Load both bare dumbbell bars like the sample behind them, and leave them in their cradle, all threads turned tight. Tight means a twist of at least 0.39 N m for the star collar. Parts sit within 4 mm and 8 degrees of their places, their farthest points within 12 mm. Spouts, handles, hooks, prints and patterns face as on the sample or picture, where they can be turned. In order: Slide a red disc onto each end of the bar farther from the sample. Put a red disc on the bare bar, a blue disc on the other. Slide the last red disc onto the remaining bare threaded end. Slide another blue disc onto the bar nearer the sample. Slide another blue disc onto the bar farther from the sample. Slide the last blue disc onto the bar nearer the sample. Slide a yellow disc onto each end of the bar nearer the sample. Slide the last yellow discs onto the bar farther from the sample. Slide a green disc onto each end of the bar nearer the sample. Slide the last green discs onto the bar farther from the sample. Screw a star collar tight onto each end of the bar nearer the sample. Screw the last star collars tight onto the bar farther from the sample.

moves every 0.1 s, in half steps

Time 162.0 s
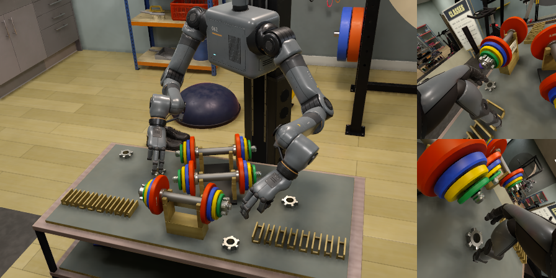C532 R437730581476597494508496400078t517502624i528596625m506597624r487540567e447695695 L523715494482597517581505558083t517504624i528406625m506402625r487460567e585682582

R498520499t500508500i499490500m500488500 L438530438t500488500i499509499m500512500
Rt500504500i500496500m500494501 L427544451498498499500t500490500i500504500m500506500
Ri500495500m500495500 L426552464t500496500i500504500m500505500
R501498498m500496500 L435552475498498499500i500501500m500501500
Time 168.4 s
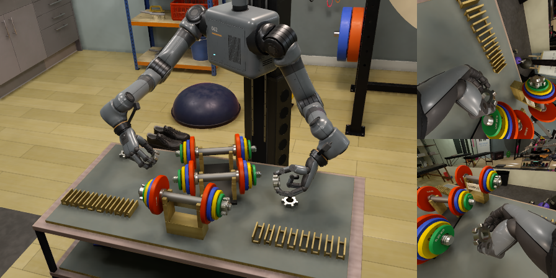C532 R434717570564577507496512401036t515519623i526569624m506574624r486543556e436675674 L545715526400509501492412547036t516480623i526425624m506430624r486458557e589700629

L526502550535464515500e540476575
L524502545532468516500e541470567
Rt506538487i499483495m500479493 L520500537527474514500e535472554
L514500526518484509500e523480534
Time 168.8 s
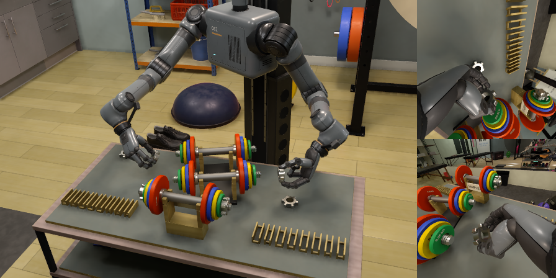C532 R435717571564577507496512401036t516519623i526569624m506574624r486543556e436675674 L550715535403500477494403523036t516479623i526425624m506430624r486458557e597695643

Rt506537488 L504500512509494504500e511490515
hold
R497498501t505536488
Rm500480493
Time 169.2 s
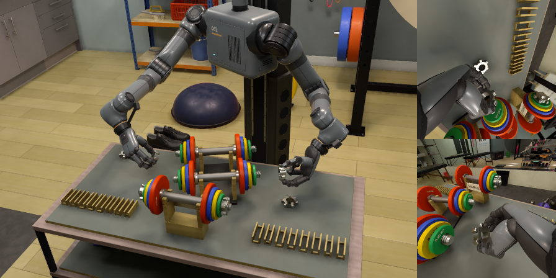C532 R434717571564577507496512401036t516519623i526569624m506574624r486543556e436675674 L551715536403500474495402519036t516479623i526425624m506430624r486458557e598694645

R500498500i499484495
hold
R499498502
R499498504 L496500499 B500500501
R497500503 B500500503
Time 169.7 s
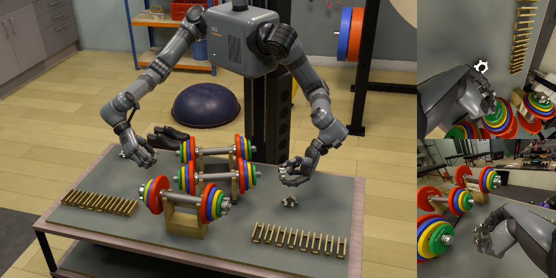C532 R434717571564577507496512401036t516519623i526569624m506574624r486543556e436675675 L550715536403500474495402519036t516479623i526425624m506430624r486458557e598694645

R497500503 L497498501 B500500504
R497498503500502500500 L497498501 B500500506
R496498505 L496500500500502500500 B500500507
R493498506 L492498499 B500500508
